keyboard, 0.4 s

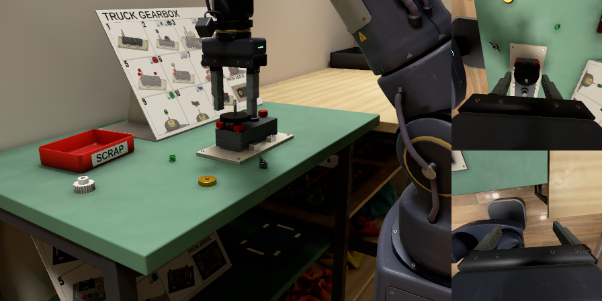R 383 46 946, 0 100 0, 62 0 78, 110. L 12 173 804, 0 100 0, -80 0 60, 64. Camera 263, -1 31 95, 100 3 0

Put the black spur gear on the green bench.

L> f12
